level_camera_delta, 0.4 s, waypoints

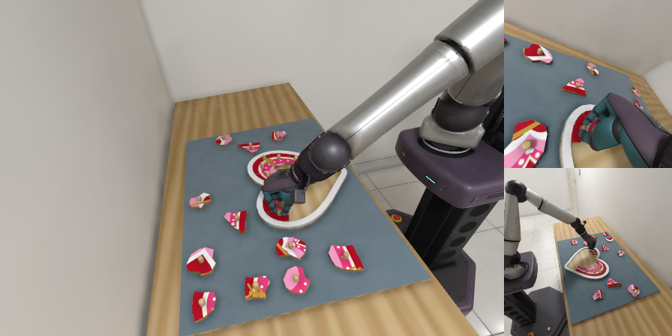R 14 521 441, 1 100 0, -87 1 49, 2, tips 16 33 125, 16 56 126, 7 45 64, -10 42 58, -22 41 53. Base. Camera 561, -7 64 76, 99 11 0

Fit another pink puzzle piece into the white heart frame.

R500498500500500500499t500499500i500501500m500500500r501500499l501499501 B500500500
